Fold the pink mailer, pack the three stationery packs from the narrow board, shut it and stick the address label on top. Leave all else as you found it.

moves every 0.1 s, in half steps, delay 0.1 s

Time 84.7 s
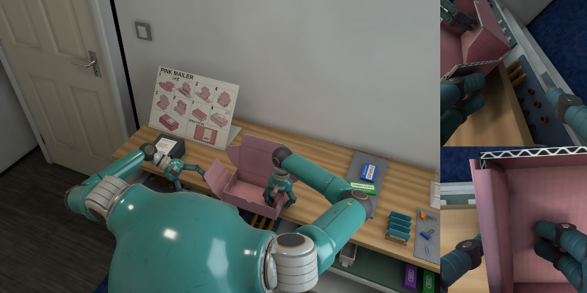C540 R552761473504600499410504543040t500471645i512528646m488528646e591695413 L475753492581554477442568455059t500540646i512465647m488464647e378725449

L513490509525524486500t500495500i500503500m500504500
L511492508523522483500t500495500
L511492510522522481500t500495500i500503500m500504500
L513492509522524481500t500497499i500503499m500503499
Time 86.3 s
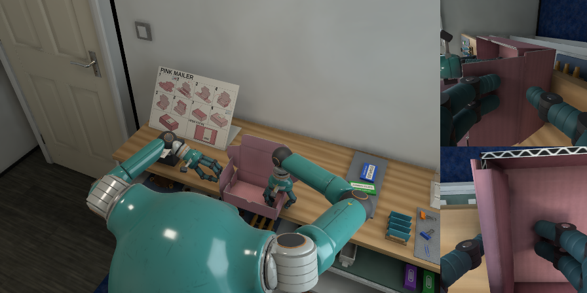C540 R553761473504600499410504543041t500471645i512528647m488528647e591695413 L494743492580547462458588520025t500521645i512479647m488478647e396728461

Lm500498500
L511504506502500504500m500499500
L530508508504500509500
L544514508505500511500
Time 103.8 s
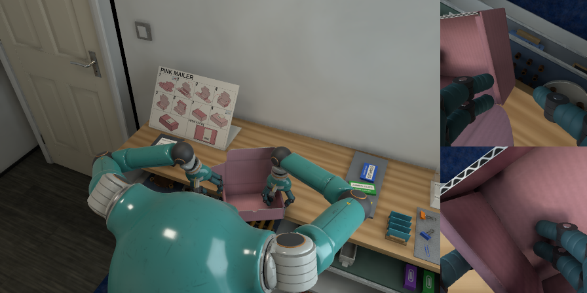C540 R551761474503600499410503542041t500471645i512529647m488527647e591695413 L489738471537591518407535511038t500528646i512473647m488473647e398710474

L598510501517498527500e656436550
Rm500505501 L595518513516500525500e638424535
L583522521515500522500e615430519
Ri500495501 L557532528511498519500e580456505
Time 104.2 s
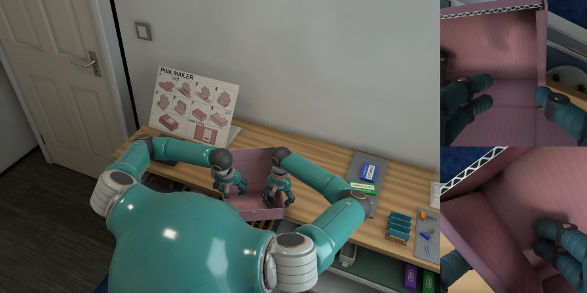C540 R551761474503600499409503542041t500471645i512529647m488527647e591695413 L510741471515594532401512511040t500529646i512472647m488472647e431700485

L536546534511498515500e551488496
Rm500505501 L521554535509500509500
L509558533505500506500
Ri500495501m500505501 L504548536
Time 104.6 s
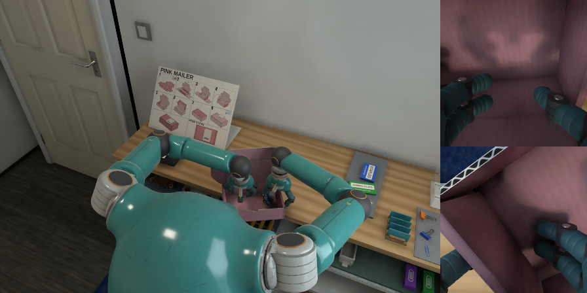C540 R551761474503600499410503542041t500471645i512529647m488528647e591695413 L517750478505592539401501510040t500529646i512472647m488472647e444695484

L503532539500504500500
Ri500494500 L505516540500514500500
L511506541500526500500
L516502543500534500500e478496504
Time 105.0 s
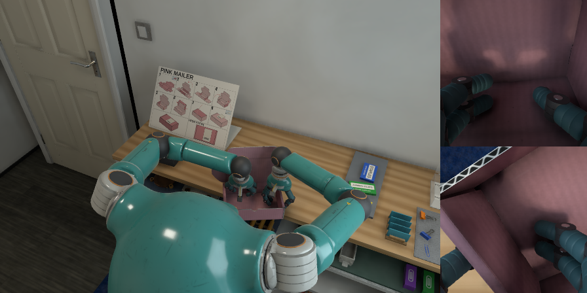C540 R551761474503600499410503543040t500471645i512527647m488529647e591695413 L518756486506592539401500517039t500528646i512472647m488472647e443697484

L520502542500536500500t500502500
Ri500498501 L520502539500536500500
L521500536500536500500t500503500
Ri500500501 L527498545503534496500
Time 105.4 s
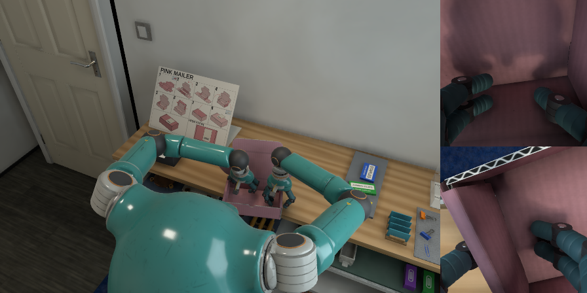C540 R552761474504600499410504543038t500471645i512524646m488528646e591695413 L521757491515593534409499542041t500530645i512472647m488472647e439696485

Ri500502501 L535498556505532496500
R504506509498500501500i500504501 L504506509498500501500t500500501i500498500m500498500 B500500500
Ri500505501m500504502 L504506509500494500500
R505506506i500505501 Lt500505502
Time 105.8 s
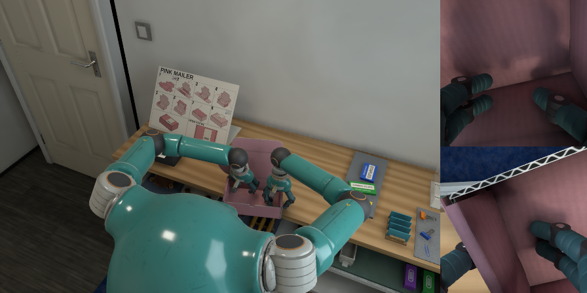C540 R552761474504600500410503543040t500471645i512525647m488530647e591695413 L522757491515594532411499546041t500529645i512471647m488471647e439695485

hold
Ri500503500m500501501
Lt500498500i500502500m500502500
Rm500499500 L499502503502496499500t500496499i500503499m500503499
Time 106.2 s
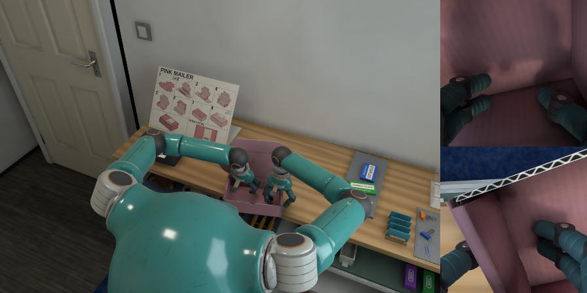C540 R552761474504600500410504543042t500471645i512528647m488531647e591695413 L522757492516594531413499549045t500532646i512470647m488470647e439695485

R499510498 L499498507503490496500t500498500i500502500m500501500
Ri500500499m500499500 L499498507505488496500t500499500m500501500
R501510497m500499500 L500498509505488496500
L502500510504492498500
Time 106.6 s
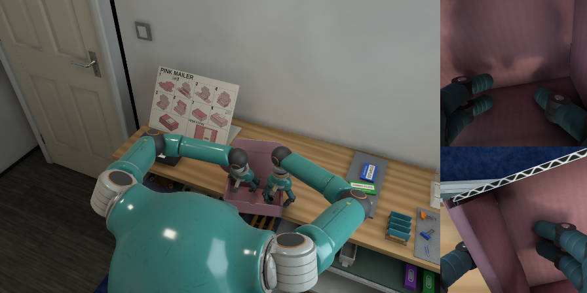C540 R552761475504600500410503543041t500471645i512528646m488530647e591695413 L522757493516592535410500543040t500529646i512472647m488472647e438696485

Rm500499500 L504500514
Rm500499501 L506500513500498500500
Ri500500501m500499501 L507500510500502500500
Rm500499501 L508500507502508499500
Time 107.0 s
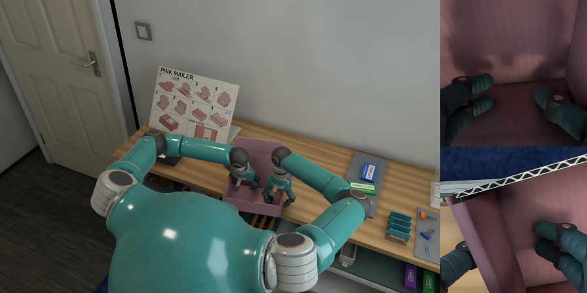C540 R552761475504600500410503543041t500471645i512528646m488528646e591695413 L523757496516592536408500540039t500528646i512472647m488472647e439696485

L508500507500512500500t500501500
L507502510500514500500t500501500
L508502512500512500500
Rm500501501 L507502510500510500500
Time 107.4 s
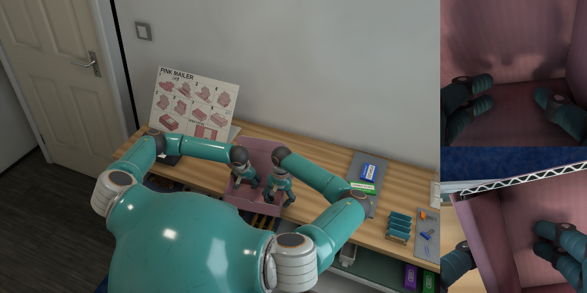C540 R552761475504600500410503543040t500471645i512528646m488527647e591695413 L524756497519592535412500548040t500529645i512472647m488472647e439695485

R500510496 L510502511500510500500
Rm500502501 L510502511500512500500t500501500
L509500509499512498500
L509500509499512498500
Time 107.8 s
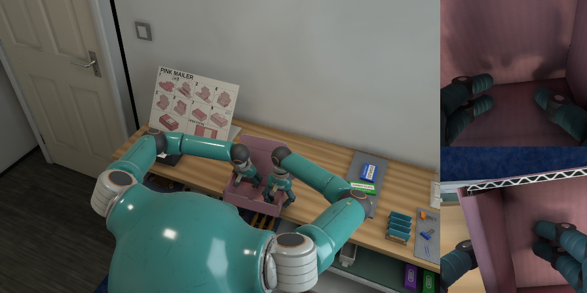C540 R552761475503600500410503543039t500471645i512528646m488526647e591695413 L526756499521592534416500554040t500529645i512472647m488472647e439695485

Rm500504500 L507500510500510500500t500501500
L505502506
Ri500499501
Rm500503501
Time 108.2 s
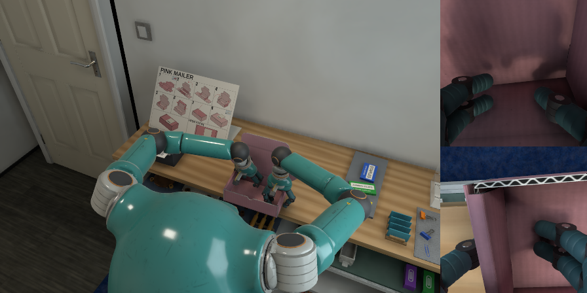C540 R552761475503600500410503543040t500471645i512528646m488528646e591695413 L528756500523592532419500559040t500529645i512472647m488472647e439694485

Rm500503501
R501502497
R499476498496496497500
R499444503496494495500i500499500m500501500
R501418506t500504500i500496499m500495499
R504420505t500510498i500492498m500490498 L499500498498498501500t500501500i500498500m500498500
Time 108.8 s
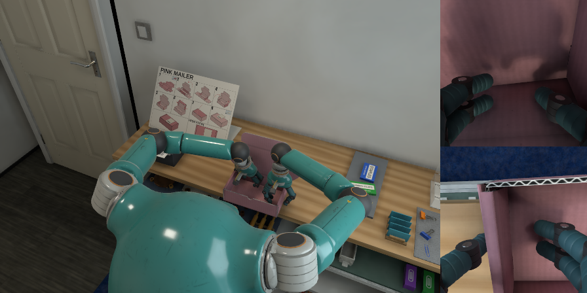C540 R552755475505600498409505541041t500471645i512528647m488530647e591692414 L528757501523592532419500559040t500530645i512472647m488472647e439694485

R508442503t500501500i500497499m500498499 L498502490489492505500
R513466500500500504500t500507499i500493499m500494499 L497502484481484511500t500502500i500498500m500498500
R522480494505500515500t500498501i500501501m500501501 L496502482475482514500
R532486489510500526500t500503500i500498500m500497500 L495502480475482514500t500502500i500497500m500497500
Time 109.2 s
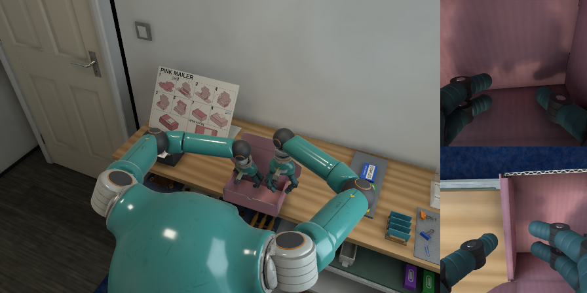C540 R553743475505600498409505541031t500476644i512522646m488524646e592685414 L527756499520594529417501555043t500530645i512471647m488471647e441694485

R536492483513500532500t500498501i500502501m500501501 L496502478477482513500t500502500
R536496483516500534500i500500501 L497502475483486510500t500505500i500495500m500495500
R536498483517500536500t500502500i500498500m500498500 L500504476490492507500t500505500i500495500m500495500
R536498483515500537500t500499500i500499500m500499500 L502504477
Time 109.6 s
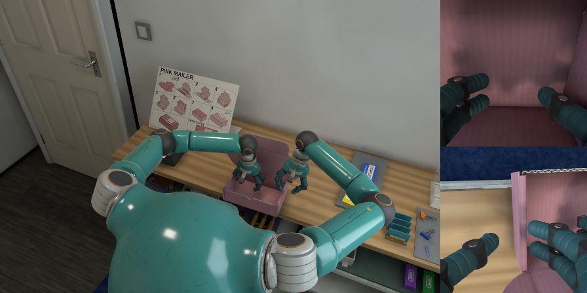C540 R559740473486599506410485540028t500477645i512522646m488523646e602688401 L526757495508599514410501544047t500533645i512468647m488468647e446694484

R537500485514500535500t500504499i500496499m500496499 L507506477t500506500i500494500m500494500
R538502487514500535500t500499500i500499500m500499500 L507506477
R541504489514502535500t500504499i500496499m500497499 L510508478t500508500i500492500m500492500e510500498
R544506495514500535500t500501500i500500501m500498500 L511508482t500504500i500496500m500496500
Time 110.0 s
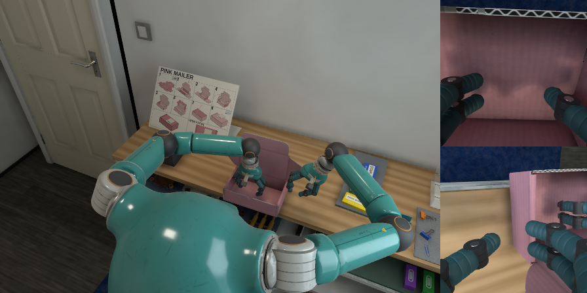C540 R567739470458589518419454536025t500478645i512519646m488521646e609693386 L527758489505599511409500542061t500540645i512462647m488462647e448695483

R549512506516500534500t500504499i500497499m500497499 L511512486t500508500i500492500m500492500
R549514519514500531500t500509497i500493497m500493498 L508518489
R540508534508500518500t500501500i500499499m500499500e488512526 L504524494
R530502550t500503499i500497499m500497499 L501524497
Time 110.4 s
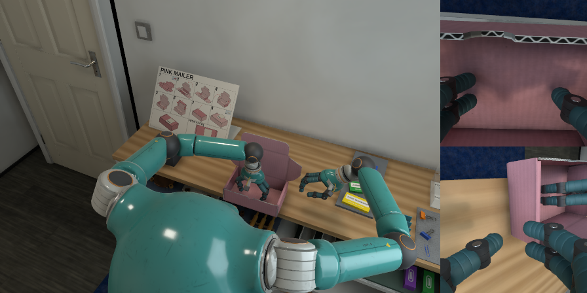C540 R576740470440575527431434531020t500481644i512517646m488519646e609700380 L529760486505599511409500542074t500546645i512455647m488455647e451696482

R527498562t500495503i500505502m500503502 L498524501i500496500
R524500561t500496502 Li500495501
R516498539 Li500494502
L496520500i500493502
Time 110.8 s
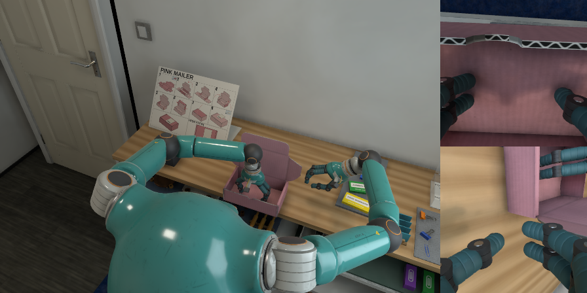C540 R582740481435571528435429529017t500482645i512516646m488517646e604699393 L529761485507599510409502542078t500549645i512456645m488453647e450697482

hold
R501498502 Li500492502
Li500491502
Li500490503
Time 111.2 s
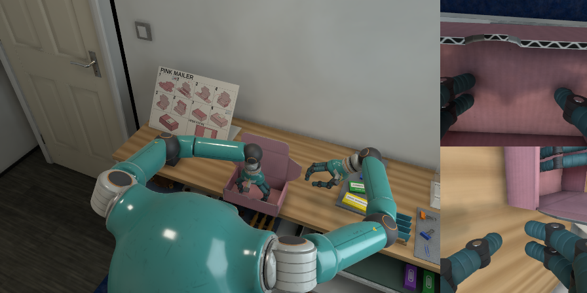C540 R584740484436571528435430529022t500480645i512519647m488519647e603698395 L529761485507599510409503542078t500549645i512456645m488452647e450697482

R502498504
R502496504 Lt500500501i500489503
Li500489502
Li500488502
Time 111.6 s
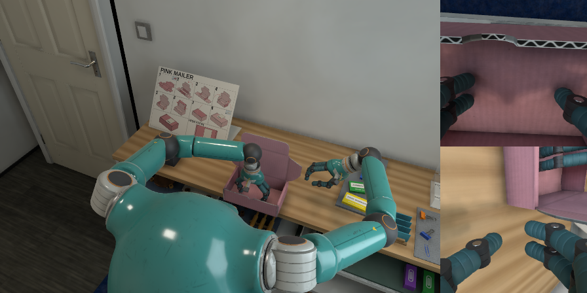C540 R584740484436571528435430529022t500480645i512519647m488519647e603698395 L529761485508599510409503542079t500549645i512455646m488452647e450697482

Li500488501
Lt500500499
R498498519 Li500487501
R489496543501500502500
R482496546 Li500486500
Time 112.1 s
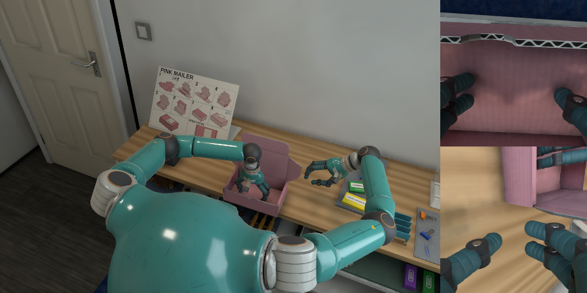C540 R583740485436571529435430529022t500480645i512519647m488519647e602698396 L529761485508599510409503542078t500549645i512454647m488452647e449697482

R480498529
R472500497 Li500485500
R461500468
R452502450e536516435
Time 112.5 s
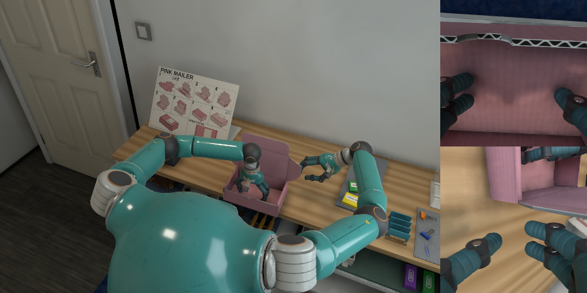C540 R577739490435571529435429529022t500480645i512519647m488519647e599698401 L529761485508599509409503542079t500549645i512453646m488452647e449697482

R448500445e532510436 Li500485500
R442500456
R438500476i500504501 Li500484500
R439502498
